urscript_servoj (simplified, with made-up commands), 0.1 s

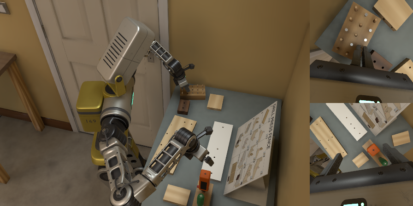R joints 116 75 -95 123 -75 78 4, 395 -244 322, 30 30 -91, 71 -71 0, 110. L joints 99 87 -128 123 -128 54 65, 371 384 77, 36 9 -93, 24 -97 0, 6. Torso joints 468. Base. Camera 302 -1019 1445, -6 69 -73, 100 4 -5
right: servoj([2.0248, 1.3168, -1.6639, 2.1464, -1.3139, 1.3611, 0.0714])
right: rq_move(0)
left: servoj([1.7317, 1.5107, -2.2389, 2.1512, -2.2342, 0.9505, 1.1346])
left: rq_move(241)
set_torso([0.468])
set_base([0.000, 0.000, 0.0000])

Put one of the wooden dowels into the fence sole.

left: servoj([1.7796, 1.5445, -2.1771, 2.1922, -2.1570, 1.0562, 1.0712])
left: rq_move(255)
set_base([0.000, 0.000, -0.0002])
